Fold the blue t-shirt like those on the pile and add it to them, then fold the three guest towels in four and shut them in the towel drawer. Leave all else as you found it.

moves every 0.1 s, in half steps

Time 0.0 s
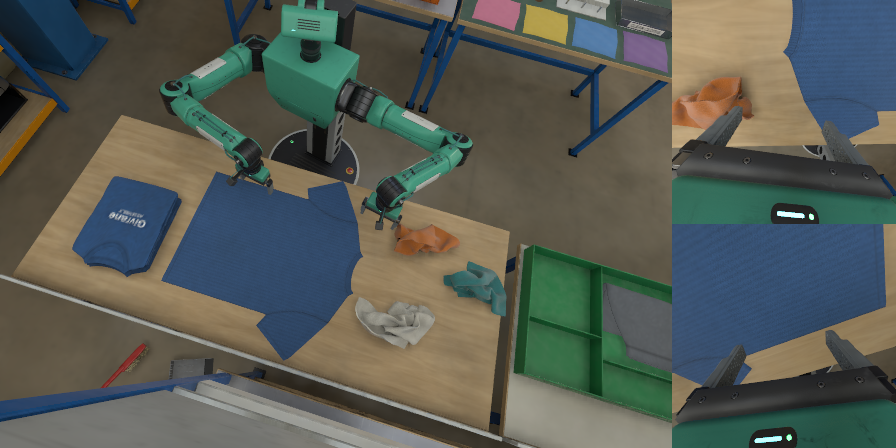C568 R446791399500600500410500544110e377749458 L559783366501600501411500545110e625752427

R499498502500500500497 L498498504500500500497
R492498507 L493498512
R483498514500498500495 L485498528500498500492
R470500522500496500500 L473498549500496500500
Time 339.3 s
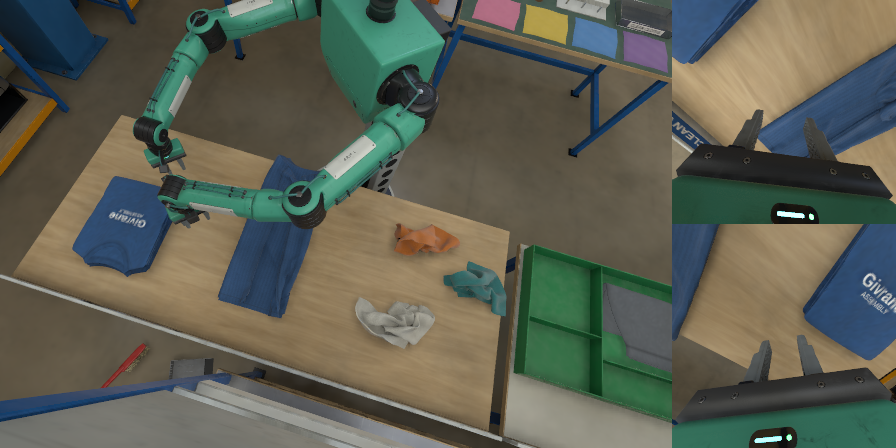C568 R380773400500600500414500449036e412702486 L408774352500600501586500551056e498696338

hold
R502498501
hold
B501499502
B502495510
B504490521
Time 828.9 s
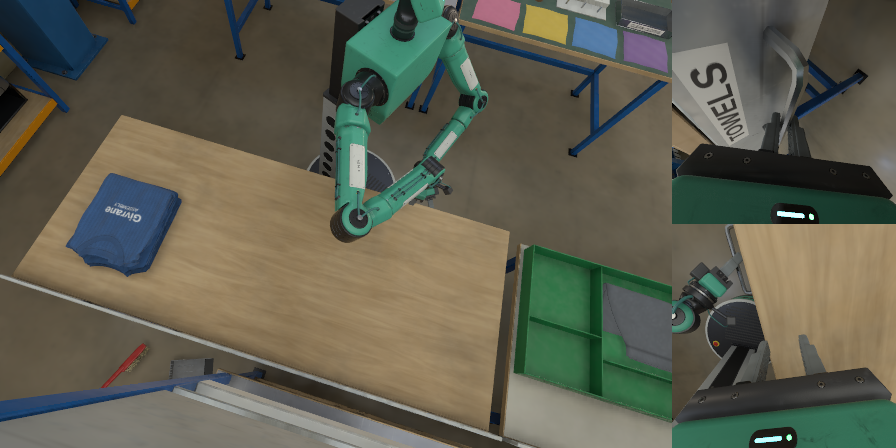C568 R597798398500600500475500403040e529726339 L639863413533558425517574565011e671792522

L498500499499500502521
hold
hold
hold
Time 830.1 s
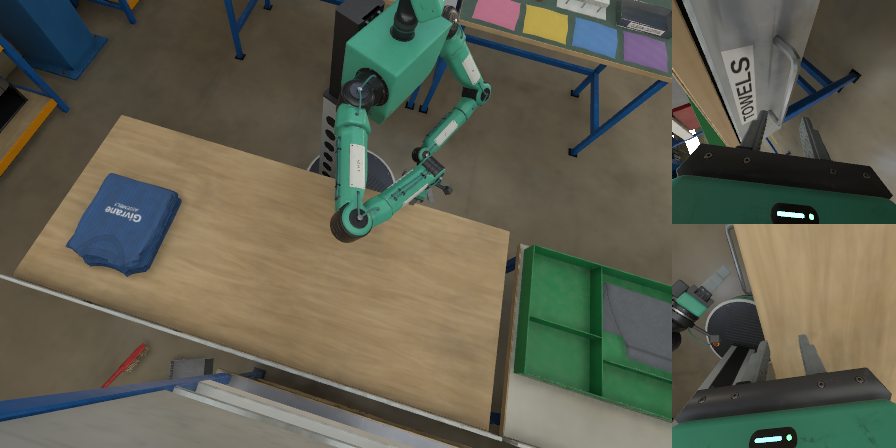C568 R597798398500600500475500403040e529726339 L634852425532558425517574565044e675789533

L493448542498500499503e521480525
L496452537
L497458530500500500500
L499466522
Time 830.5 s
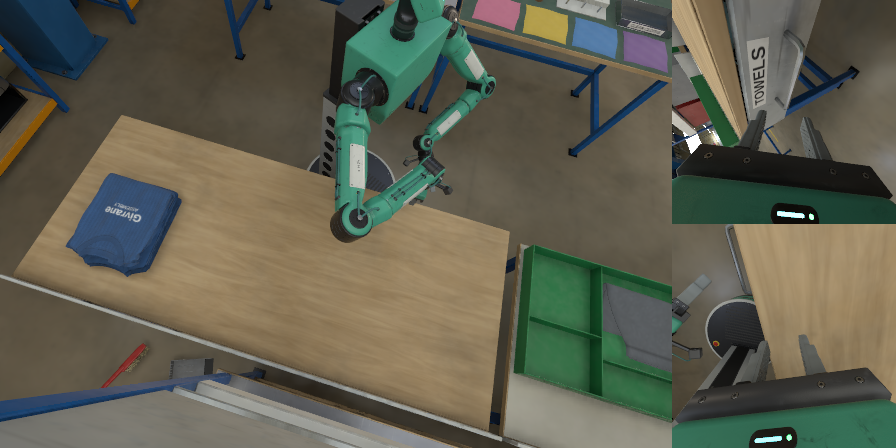C568 R597798398500600500475500403040e529726339 L633841433532558425517574565047e679785538

L501478514
L502488505
L500496500500500500503
hold
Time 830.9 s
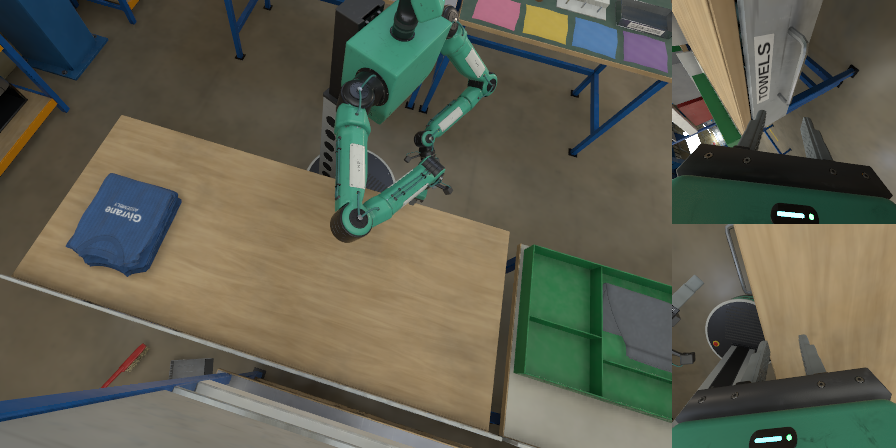C568 R597798398500600500475500403040e529726339 L634838435532558425517574565050e680784540

hold
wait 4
L500500504
hold
hold
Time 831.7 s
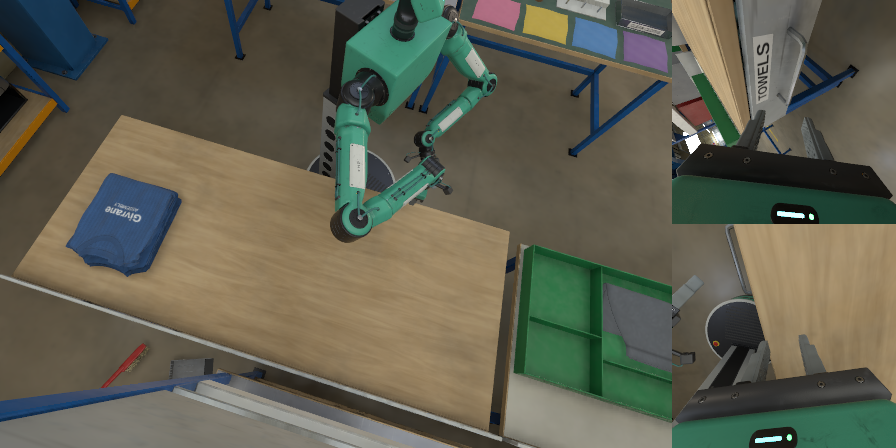C568 R597798398500600500475500403040e529726339 L634839435532558425517574565050e680784540

hold
hold
hold
hold
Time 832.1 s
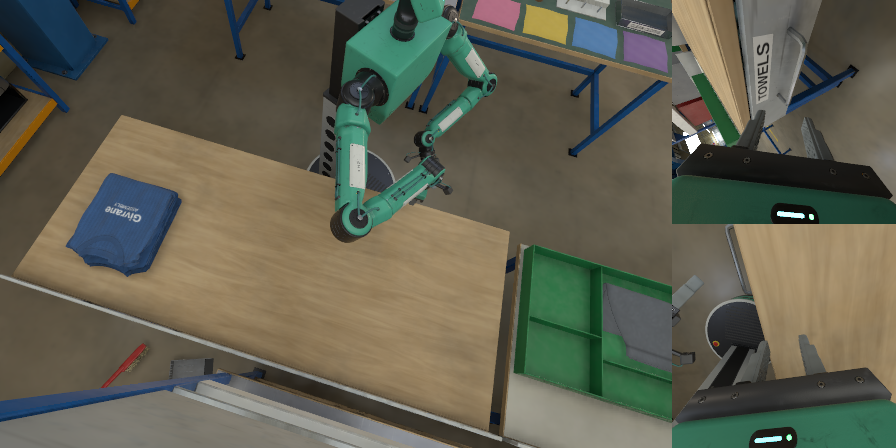C568 R597798398500600500475500403040e529726339 L634839435532558425517574565050e680784540

hold
hold
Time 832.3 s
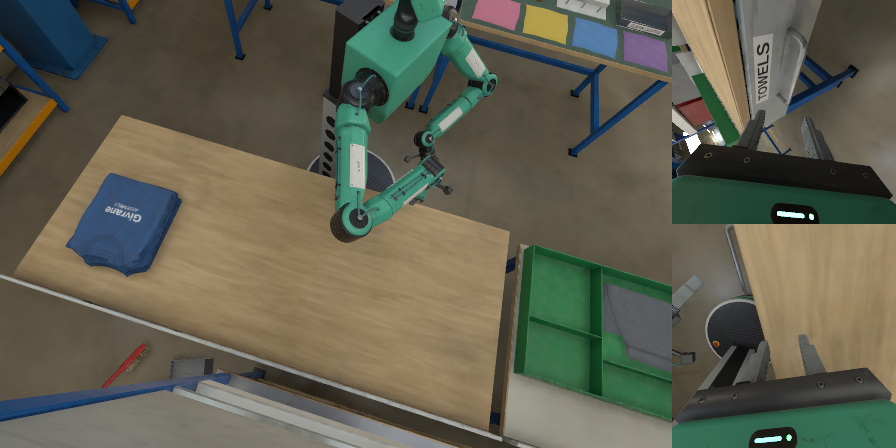C568 R597798398500600500475500403040e529726339 L634839435532558425517574565050e680784540

hold
hold
hold
hold
hold
hold
hold
hold
hold
hold
hold
hold
hold
hold
hold
hold
hold
hold
hold
hold
hold
hold
hold
hold
hold
hold
L499498502
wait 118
done
